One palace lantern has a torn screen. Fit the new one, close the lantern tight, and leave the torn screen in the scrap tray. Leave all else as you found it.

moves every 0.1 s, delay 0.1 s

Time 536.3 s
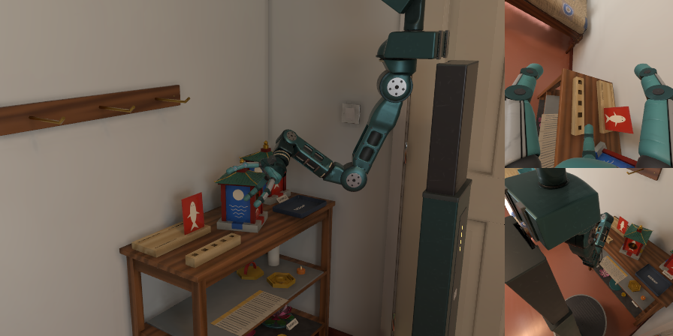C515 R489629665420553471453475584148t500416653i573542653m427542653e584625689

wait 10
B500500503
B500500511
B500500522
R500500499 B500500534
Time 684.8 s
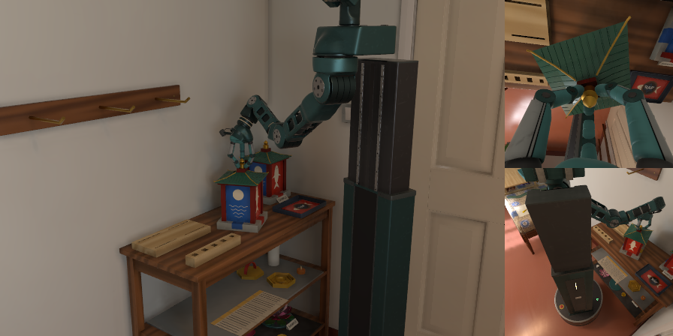C515 R486630754500600500588500547019t500483651i517510651m485508652e528591705

R500501500500522500500
R500501500500531500500
R500501500500536500500
R500501500500538500500m517489490
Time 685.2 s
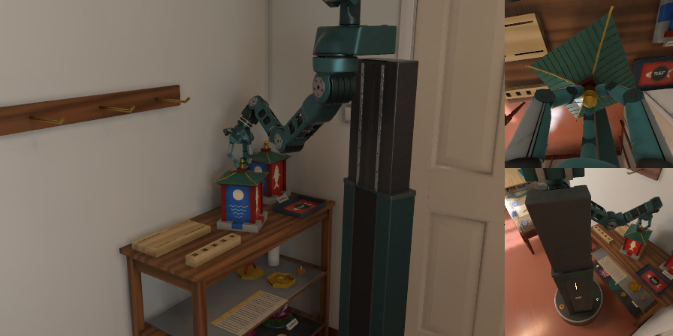C515 R486630754500600500598500519020t500483651i517510651m486508652e529595702

R500501500501538500500t500516492i483490490m519488488
R500501500501538500500t500515493i484490491m518489489
R500501500500537500500m518489489
R500500500500534500500t500517491i482489489m520487487
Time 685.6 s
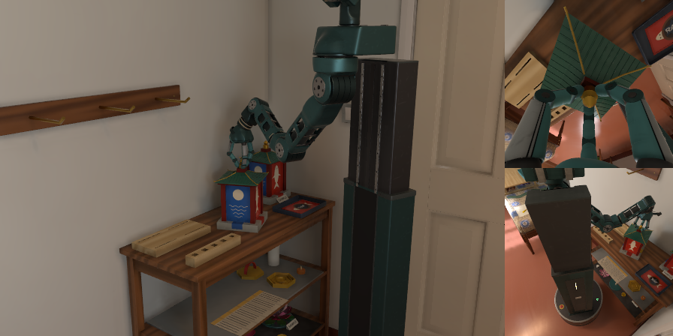C515 R486630754500600500593500464019t500483651i517510651m486508651e529602695

R501500500500527500500t500519490i479487488m522486485
R501501500500518500500t500514493i485491492m516489490
R501500500500509500500t500515493i484490492m517488490
Rt500517491i482489489m520487487
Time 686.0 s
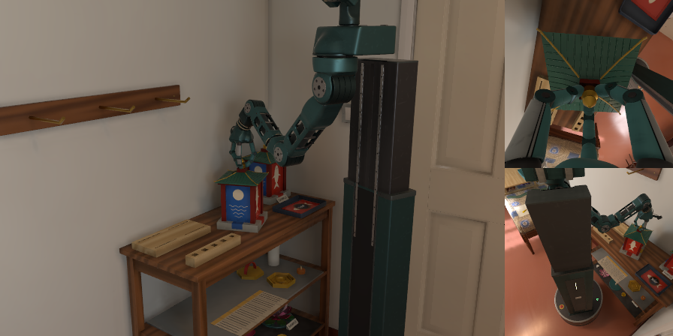C515 R486630755500600500572500431019t500483651i517510651m486508651e527604692

Rt500519490i479487487m522485485
Rt500520489i478486486m523485484
Rt500515493i483490491m518488489
R501499500t500505498i494496498m506496497
R501498500t500499500i501500500m499500500
R501498500500495500500t500499500i501501500m499501500
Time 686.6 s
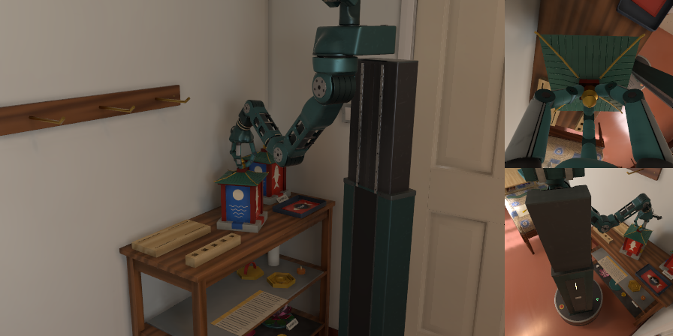C515 R486630755500600500570500429020t500482652i517510651m486508652e527604692

R501499500500488500500t500498500i502501500m499501500
R500499499500478500500t500498499m499501499
R500499499500469500500t500498499i502501499m498501499
R500499500500464500500
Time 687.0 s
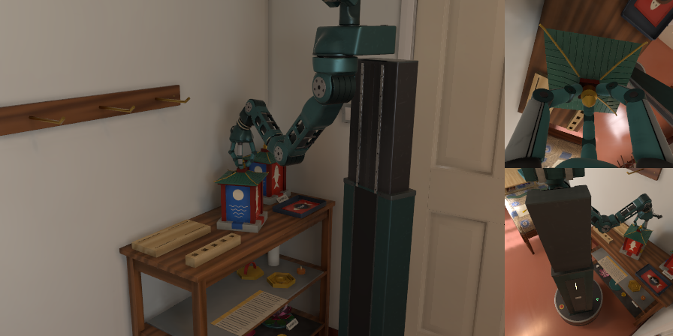C515 R486630754500600500582500442025t500479652i519511651m483510652e528603693

R500500500500462500500i499500500
R500500500500461501500t500499501i500500501m497502501
R500500500500461501500t500498501
R500499500500462500500i501501501
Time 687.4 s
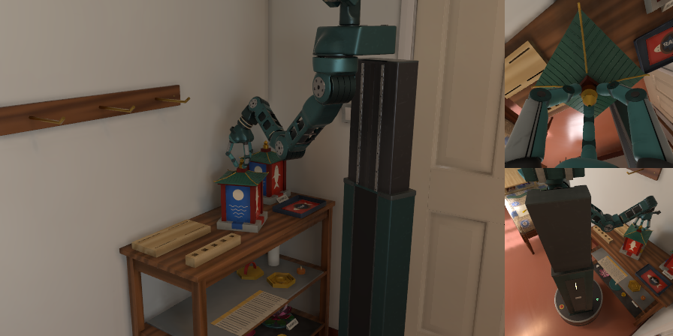C515 R486630754500600500600500494028t500478651i520511651m482511651e529599699

R500499500500465500500
R500500500500474500500m499501500
R500500500500483500500t500499500
R500500500499492500500
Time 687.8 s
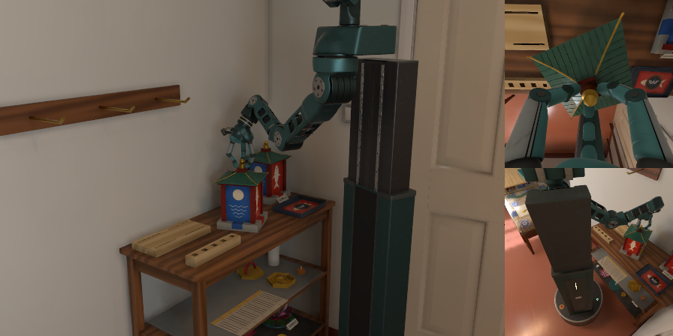C515 R486629754500600501591500542031t500476652i521512652m479512652e528592704

hold
R500500500500500500500
hold
Rt500502500i499499500m502499500
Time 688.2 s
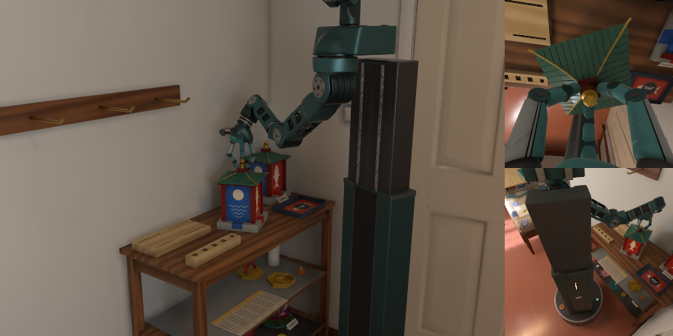C515 R486629754500600500588500548032t500475652i521512652m479512652e527590705

Rt500508500i494496500m506496500
Rt500507500i495497500m505497500
Rt500505498i493496497m507496497
Rt500509495i485491492m514492492
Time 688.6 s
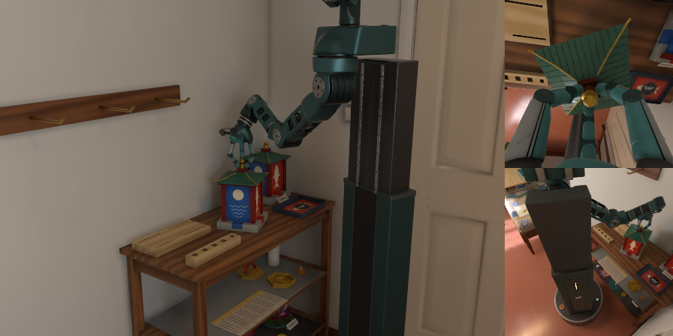C515 R486629755500600500588500548023t500481652i518510653m483510652e527590705

Rt500511493i482490489m517490490
R500499499500501500500i483490490m515491491
R500499499500506500500t500510495
R500500499500512500500
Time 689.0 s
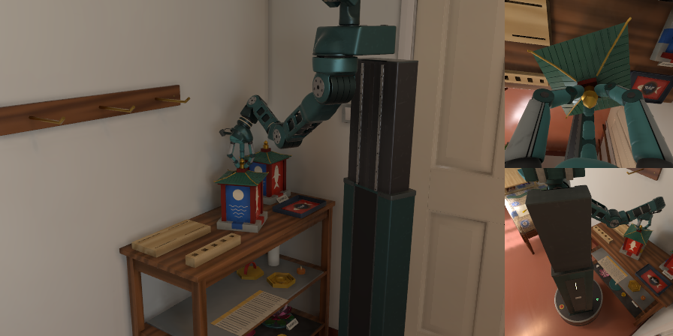C515 R486630754500600500588500547020t500483650i517510651m484509651e528591705

R500500499500522500500
R500500499500531500500t500510495i483490490m516491491
R500500499500536500500t500509496i484490491m514492492
R500500499500538500500t500512494i481489489m517490490
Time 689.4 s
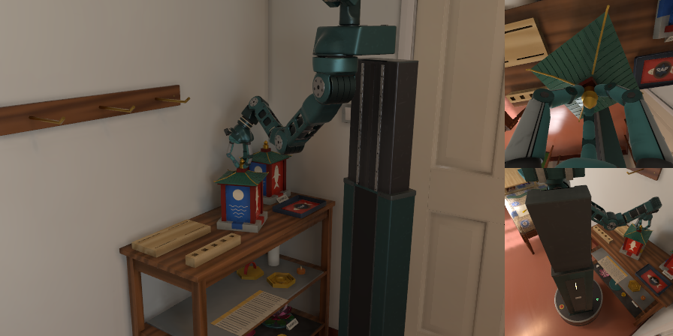C515 R486630755500600500599500513019t500483650i516509651m485509651e529595702

R500500499501539500500t500514493i479488487m519489488
R501500499501538500500t500515492i477486485m522488486
R501500498500537500500
R500500498500535500500
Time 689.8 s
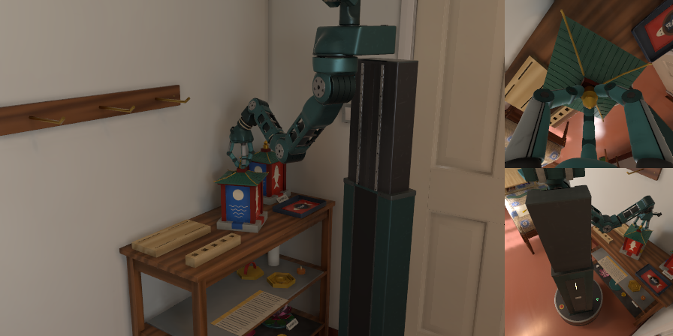C515 R486630755500600500591500460019t500483650i516509651m485509650e529602695

R500499499500528500500
R501499498500519500500
R501499498500511500500
hold
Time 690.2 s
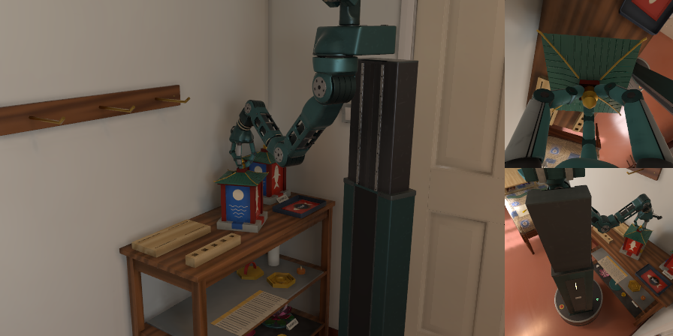C515 R486630755499600500572501431019t500483650i516509651m485509650e528604692

R500499498500501499500
hold
Rt500512495i482489490m516490491
R501498498t500504498i494496497m506497497
R501496498t500499500i501500500m499500500
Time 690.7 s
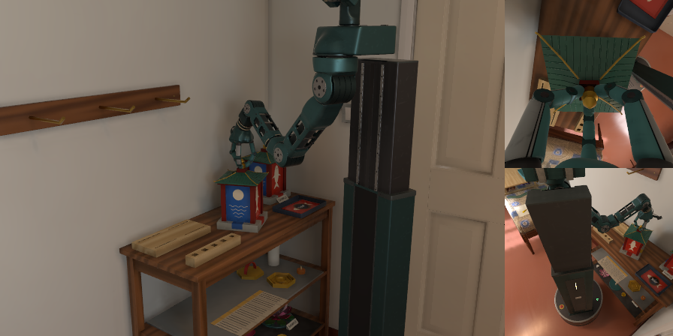C515 R486630755500600500571500430019t500483650i516509651m485509650e527604692

R501491498t500499500
R501484499501500500500t500499500i501500500m498501500
R502475497506498503500t500499499i501500499m498501500
R503470495511496506500t500494500i505503500m494504501
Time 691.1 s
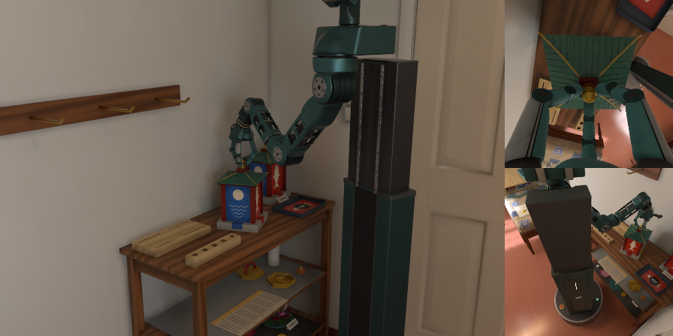C515 R486627754500600501571501429023t500480651i518510651m484509651e527603692

R506472492518493510500t500487501i511506501m488507501
R507479489522490511500t500482501i515509501m484509501
R509485486525489511500t500483501i515509501m484509501
R510487486525489511500t500488501
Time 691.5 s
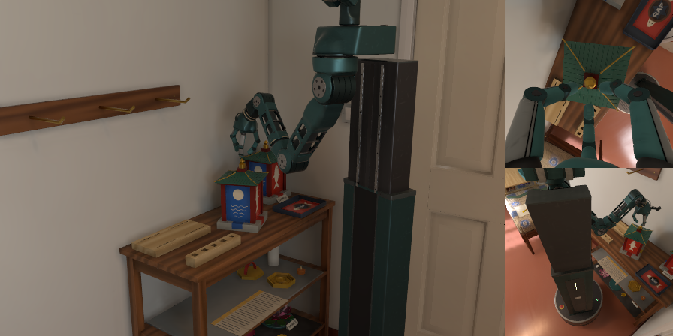C515 R487615752486596524576526440045t500469652i527515652m474515652e532610686

R510488485525490510500
R509488486523492509500
R508491489517495507500
R505494493511497505500
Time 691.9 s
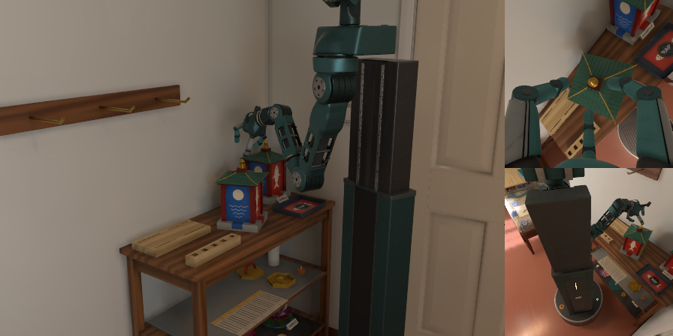C515 R491609747468578554577555466069t500457653i537521652m463521652e543621668

R502498497
R501500499
R500500500500500500500
hold
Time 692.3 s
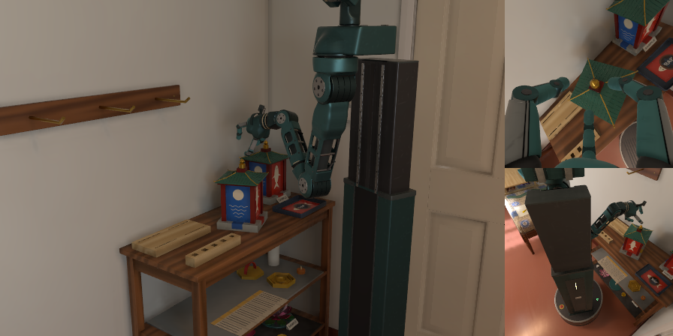C515 R492607745463571560575561474069t500457653i537521652m463521652e546623663

R500500500
hold
hold
hold
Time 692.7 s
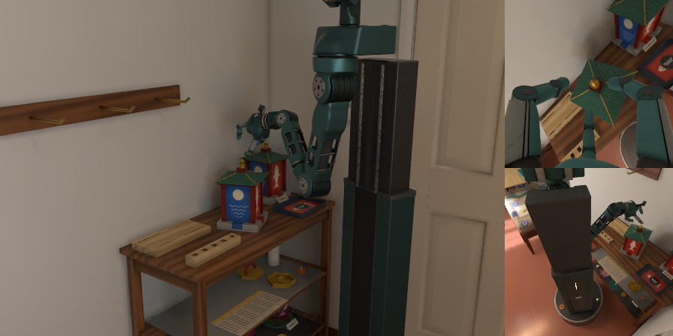C515 R492607745463571560575561474069t500457653i537521652m463521652e546623663

hold
hold
hold
hold
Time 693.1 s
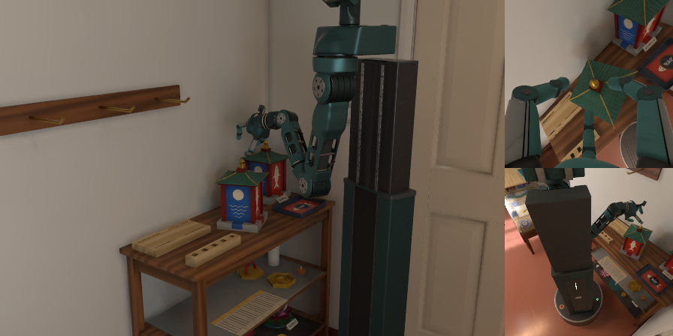C515 R492607745463571560575561474069t500457653i537521652m463521652e546623663

hold
hold
hold
hold
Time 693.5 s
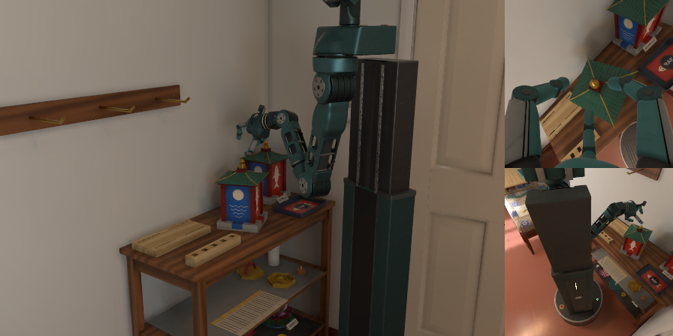C515 R492607745463571560575561474069t500457653i537521652m463521652e546623663

done
